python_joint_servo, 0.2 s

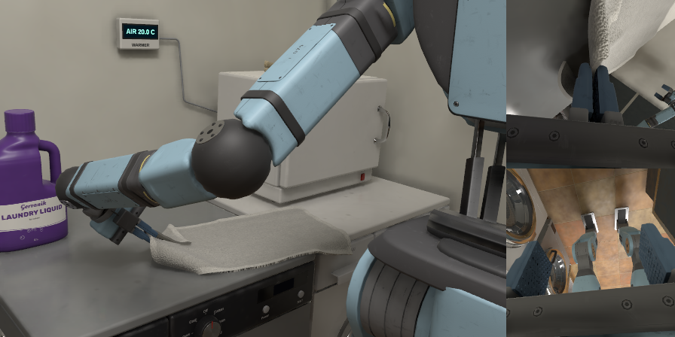R joints 34 -8 -38 78 16 -110 41, 589 33 1030, 0 0 -100, 0 -100 0, 94. L joints -53 -1 79 77 102 -88 -19, -201 652 917, 75 -11 -65, 65 -5 76, 3. Torso joints 502. Camera -694 -201 1328, 65 72 -27, 75 -66 5
right.servo_j([0.602, -0.138, -0.656, 1.366, 0.275, -1.919, 0.721])
right.gripper.move(0.094)
left.servo_j([-0.923, -0.021, 1.372, 1.346, 1.783, -1.539, -0.326])
left.gripper.move(0.003)
torso.move(0.502)

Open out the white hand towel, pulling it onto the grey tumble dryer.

left.servo_j([-0.913, -0.009, 1.395, 1.250, 1.802, -1.540, -0.400])
left.gripper.move(0.000)
